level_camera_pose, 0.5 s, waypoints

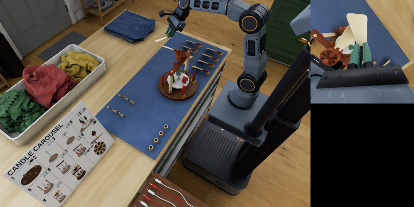R 83 746 1029, -42 90 -8, -39 -10 92, 7. Base. Camera 1083, 0 81 59, 100 0 0
R521686507458590492461490592007 B500500500

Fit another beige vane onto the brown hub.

R519678486469591473429497571000
